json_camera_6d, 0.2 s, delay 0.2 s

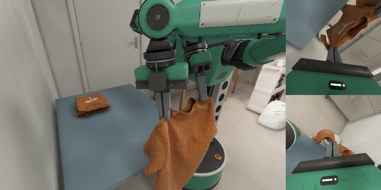R 183 5 425, 17 99 -1, -15 1 -99, 3. L 53 47 348, 12 93 35, 93 2 -37, 3. Base. Camera 433, 0 -90 -44
{"right": {"position": [0.183, 0.005, 0.425], "rotation": [0.974, -0.167, -0.152, -0.152, 0.013, -0.988], "gripper": 0.003}, "left": {"position": [0.053, 0.047, 0.348], "rotation": [0.352, -0.373, 0.859, 0.928, 0.019, -0.372], "gripper": 0.003}, "base": [0.000, 0.000, 0.000]}

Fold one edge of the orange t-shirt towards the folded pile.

{"right": {"position": [0.180, 0.073, 0.464], "rotation": [0.972, -0.173, -0.157, -0.156, 0.020, -0.988], "gripper": 0.003}, "left": {"position": [0.050, 0.114, 0.386], "rotation": [0.352, -0.374, 0.858, 0.928, 0.020, -0.372], "gripper": 0.003}, "base": [0.000, 0.000, 0.000]}
